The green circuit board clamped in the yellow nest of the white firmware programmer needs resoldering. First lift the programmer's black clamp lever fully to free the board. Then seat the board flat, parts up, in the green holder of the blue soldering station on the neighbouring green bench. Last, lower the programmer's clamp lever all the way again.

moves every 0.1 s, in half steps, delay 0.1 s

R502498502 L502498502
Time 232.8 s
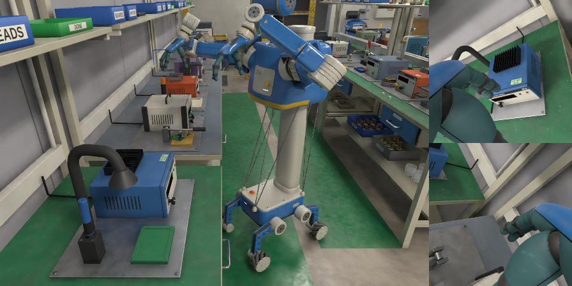C526 R450576615500600500414500449096t515488623i521606624m504606625e463566702 L511566528500600500586500551096t515512623i521394624m504394625e594560504

B500503498
B501509493
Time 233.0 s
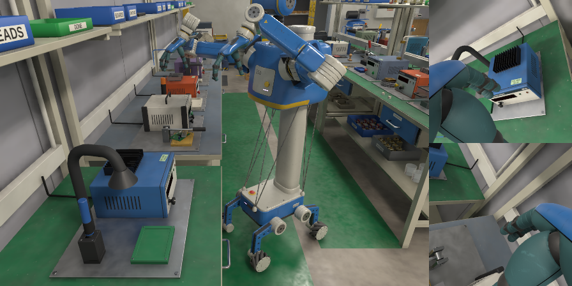C526 R450576615500600500414500449096t515488623i521606624m504606625e463566702 L511566528500600500586500551096t515512623i521394624m504394625e595560504

B502519486
B503529478
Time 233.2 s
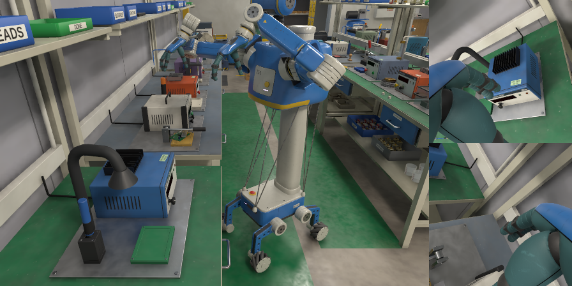C526 R451576616500600499413500451096t515488623i521606624m504606625e466566701 L510566528500600500587500549096t515512623i521394624m504394625e593560500

B504538472
B506546466
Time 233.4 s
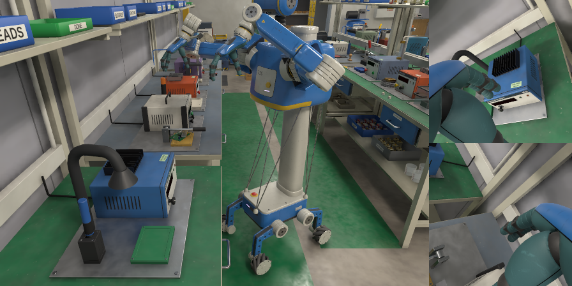C526 R453576614500600500411500455096t515488623i521606624m504606625e471566698 L508566524500600500589500545096t515512623i521394624m504394625e591560493

B507554460
R503496494 B508558456
